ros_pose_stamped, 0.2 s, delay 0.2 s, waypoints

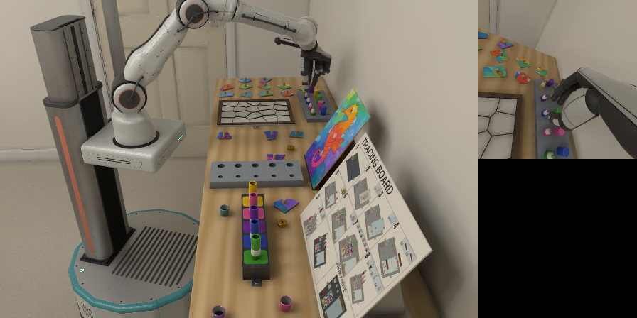R 626 468 109, 0 3 -100, 23 97 3, 29, tips 21 41 176, 34 92 178, 9 92 178, -14 57 94, -30 55 85. Base. Camera 833 -1225 766, -25 82 -52, 96 28 -2
pose: {position: {x: 0.6261, y: 0.4679, z: 0.1085}, orientation: {x: -0.115, y: -0.993, z: -0.014, w: 0.001}}
gripper: {position: 0.0289}
thumb: {thumb_x: 0.0213, thumb_y: 0.0414, thumb_z: 0.1764}
index: {index_x: 0.0341, index_y: 0.0916, index_z: 0.1780}
middle: {middle_x: 0.0087, middle_y: 0.0916, middle_z: 0.1776}
ring: {ring_x: -0.0137, ring_y: 0.0566, ring_z: 0.0938}
little: {little_x: -0.0299, little_y: 0.0551, little_z: 0.0850}
base: {forward: 0.0000, left: 0.0000, turn_left: 0.000}

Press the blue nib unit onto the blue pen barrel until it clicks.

pose: {position: {x: 0.6279, y: 0.4737, z: 0.0955}, orientation: {x: -0.124, y: -0.992, z: -0.021, w: -0.003}}
gripper: {position: 0.0301}
index: {index_x: 0.0342, index_y: 0.0922, index_z: 0.1781}
middle: {middle_x: 0.0087, middle_y: 0.0921, middle_z: 0.1776}
ring: {ring_x: -0.0138, ring_y: 0.0566, ring_z: 0.0937}
little: {little_x: -0.0296, little_y: 0.0550, little_z: 0.0851}
base: {forward: -0.0008, left: 0.0005, turn_left: 0.000}
